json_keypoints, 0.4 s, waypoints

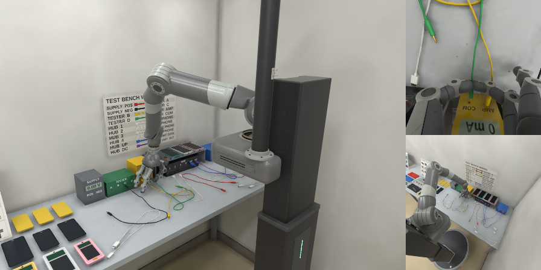R 628 116 35, 5 0 -100, -8 100 0, 0, tips 0 -13 158, 30 95 176, 0 7 161, -30 94 176. Base. Camera -559 854 721, 71 -64 -30, -67 -74 1
{"arm": {"points": [622.4, 115.4, 154.7, 629.2, 105.7, 34.8, 627.5, 125.6, 34.8], "thumb": [0.0, -13.0, 158.4], "index": [30.3, 94.7, 176.4], "middle": [0.0, 6.7, 160.7], "ring": [-30.3, 94.5, 176.0]}, "base": [0.0, 0.0, 0.000]}

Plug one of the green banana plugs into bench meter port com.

{"arm": {"points": [623.5, 112.9, 155.5, 630.1, 103.2, 35.7, 628.5, 123.1, 35.7], "thumb": [0.0, -3.3, 152.4], "index": [30.3, 95.3, 175.8], "middle": [0.0, -8.5, 150.6], "ring": [-30.3, 95.2, 176.1]}, "base": [-0.2, 0.0, 0.000]}
